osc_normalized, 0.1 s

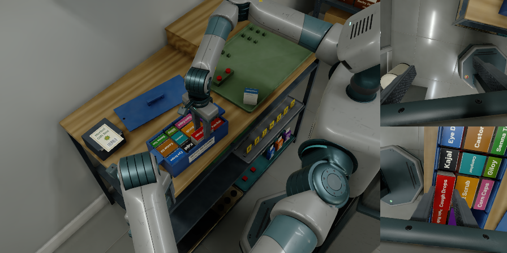R 488 33 96, 0 0 -100, 94 -33 0, 38. L 391 449 271, 0 0 -100, 9 -100 0, 128. Base. Camera 116 669 1087, 34 -51 -79, -88 -47 -8

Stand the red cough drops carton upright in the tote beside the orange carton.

[0.000, 0.000, 0.000, 0.000, 0.000, 0.000, 0.43, 0.000, 0.000, 0.000, 0.000, 0.000, 0.000, -1.00, 0.000, 0.000, 0.000]
